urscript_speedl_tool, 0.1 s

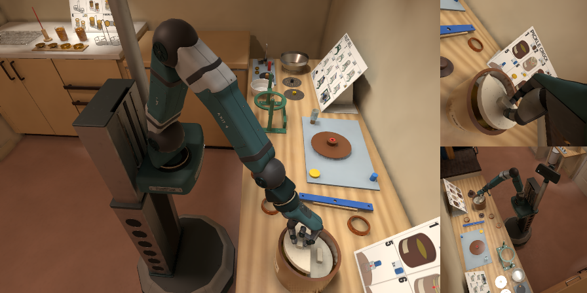R 191 682 320, -9 96 -26, 95 1 -30, 3, tips 15 34 124, 16 59 125, 7 44 63. Base. Camera 872, -3 70 71, 100 4 0

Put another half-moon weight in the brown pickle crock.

speedl(in_tool([0.025, -0.002, 0.093, 0.00, 0.00, 0.00]), a=5)
rq_move(255)
set_thumb([0.000, 0.000, 0.000])
set_index([0.000, 0.000, 0.000])
set_middle([0.000, 0.000, 0.000])
set_base([0.000, 0.000, 0.00])
